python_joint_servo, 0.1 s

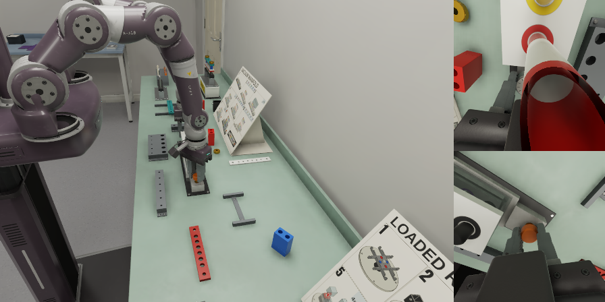R joints -10 46 33 90 -1 12 -26, 420 -126 857, 0 0 -100, 60 -80 0, 26. L joints -2 38 51 69 0 22 -98, 452 177 859, 0 0 -100, -98 18 0, 40. Torso joints 806. Base. Camera 241 -871 1436, 31 79 -53, 94 -34 4
right.servo_j([-0.173, 0.795, 0.570, 1.573, -0.010, 0.205, -0.460])
right.gripper.move(0.026)
left.servo_j([-0.033, 0.668, 0.889, 1.204, -0.005, 0.377, -1.714])
left.gripper.move(0.040)
torso.move(0.806)
base.move(0.000, 0.000, 0.000)

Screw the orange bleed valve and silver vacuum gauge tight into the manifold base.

right.servo_j([-0.173, 0.797, 0.568, 1.568, -0.002, 0.212, -0.023])
right.gripper.move(0.000)
left.servo_j([-0.030, 0.676, 0.880, 1.201, 0.011, 0.390, -2.210])
left.gripper.move(0.031)
